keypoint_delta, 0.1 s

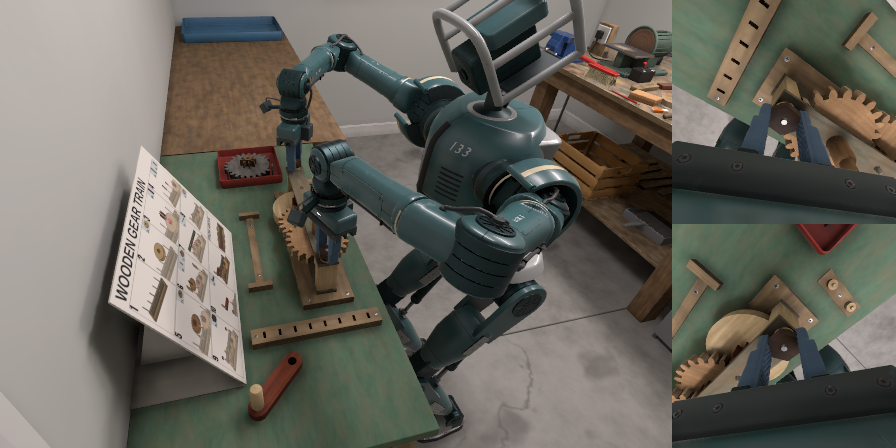R -84 568 944, -1 100 -1, 30 1 95, 29. L 7 567 608, 0 100 0, -59 0 81, 29. Base. Camera 694, 3 63 77, 100 -4 0

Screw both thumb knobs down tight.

R501501499484500524512500480 L500500500526500499474500502 B500500500
